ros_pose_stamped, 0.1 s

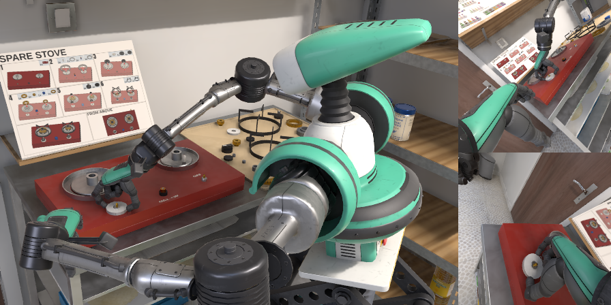R 549 162 66, 2 0 -100, 95 30 2, 32, tips 15 15 113, 16 79 115, 7 45 62, -10 43 56, -22 42 50. L 478 382 121, 23 -32 -92, -52 76 -39, 90, tips 15 6 125, 21 -99 126, 4 -99 125, -12 -100 122, -28 -99 104. Base. Camera -115 938 729, 38 -81 -44, -89 -44 5
right_pose: {position: {x: 0.5486, y: 0.1617, z: 0.0662}, orientation: {x: 0.591, y: 0.807, z: 0.005, w: 0.006}}
right_gripper: {position: 0.0324}
right_thumb: {thumb_x: 0.0146, thumb_y: 0.0146, thumb_z: 0.1133}
right_index: {index_x: 0.0156, index_y: 0.0789, index_z: 0.1150}
right_middle: {middle_x: 0.0065, middle_y: 0.0450, middle_z: 0.0624}
right_ring: {ring_x: -0.0099, ring_y: 0.0431, ring_z: 0.0557}
right_little: {little_x: -0.0219, little_y: 0.0420, little_z: 0.0505}
left_pose: {position: {x: 0.4780, y: 0.3819, z: 0.1207}, orientation: {x: -0.292, y: 0.935, z: -0.190, w: 0.064}}
left_gripper: {position: 0.0899}
left_thumb: {thumb_x: 0.0154, thumb_y: 0.0058, thumb_z: 0.1248}
left_index: {index_x: 0.0210, index_y: -0.0995, index_z: 0.1257}
left_middle: {middle_x: 0.0041, middle_y: -0.0988, middle_z: 0.1252}
left_ring: {ring_x: -0.0124, ring_y: -0.0999, ring_z: 0.1216}
left_little: {little_x: -0.0280, little_y: -0.0993, little_z: 0.1044}
base: {forward: 0.0000, left: 0.0000, turn_left: 0.000}

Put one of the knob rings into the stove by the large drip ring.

right_pose: {position: {x: 0.5486, y: 0.1598, z: 0.0817}, orientation: {x: 0.598, y: 0.801, z: 0.005, w: 0.006}}
right_gripper: {position: 0.0331}
right_thumb: {thumb_x: 0.0143, thumb_y: 0.0138, thumb_z: 0.1141}
right_index: {index_x: 0.0155, index_y: 0.0785, index_z: 0.1144}
right_middle: {middle_x: 0.0065, middle_y: 0.0450, middle_z: 0.0628}
right_ring: {ring_x: -0.0100, ring_y: 0.0433, ring_z: 0.0555}
right_little: {little_x: -0.0214, little_y: 0.0415, little_z: 0.0508}
left_pose: {position: {x: 0.4785, y: 0.3817, z: 0.1206}, orientation: {x: -0.292, y: 0.935, z: -0.190, w: 0.063}}
left_thumb: {thumb_x: 0.0154, thumb_y: 0.0059, thumb_z: 0.1249}
left_index: {index_x: 0.0210, index_y: -0.0996, index_z: 0.1256}
left_middle: {middle_x: 0.0041, middle_y: -0.0990, middle_z: 0.1252}
left_ring: {ring_x: -0.0124, ring_y: -0.0997, ring_z: 0.1216}
left_little: {little_x: -0.0281, little_y: -0.0999, little_z: 0.1047}
